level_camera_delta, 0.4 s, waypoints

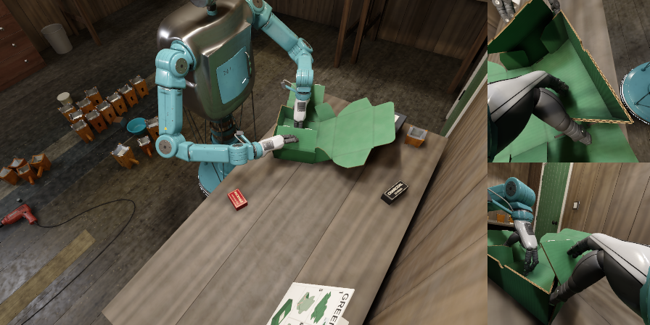R 84 902 797, 45 70 56, 87 -49 -8, 91, tips 12 -8 124, 21 96 127, 4 100 126. L 160 967 981, -2 93 37, 5 -37 93, 96, tips 16 12 123, 21 -106 124, 4 -99 126. Base. Camera 1804, -7 79 61, 100 9 0

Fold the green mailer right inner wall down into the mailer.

R503504504498499505488t503505502i500501500m500501500 L500507501502501501500t500499501i500500500m501471494 B500500500
